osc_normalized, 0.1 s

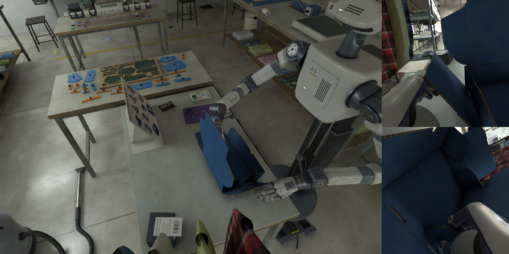R 542 -127 816, 39 2 -92, -2 100 1, 0, tips 16 43 123, 21 55 125, 4 53 125, -13 51 121, -28 50 108. L 413 191 845, 42 -48 -77, -91 -26 -33, 96, tips 15 12 123, 21 -105 124, 4 -106 125, -13 -106 121, -28 -103 103. Base. Camera 877 608 1799, -19 -68 -71, -95 31 -4

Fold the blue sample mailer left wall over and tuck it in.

[0.000, 0.000, 0.000, 0.000, 0.000, 0.000, 1.00, 0.000, 0.000, 0.000, 0.000, 0.000, 0.000, 0.000, 0.000, 0.000, 0.000, 0.000, 0.000, 0.000, 0.000, 0.000, 0.002, -0.032, 0.007, -0.001, -0.006, 0.014, -1.00, 0.000, 0.000, 0.000, 0.000, 0.000, 0.000, 0.000, 0.000, 0.000, 0.000, 0.000, 0.000, 0.000, 0.000, 0.000, 0.000, 0.000, 0.000]
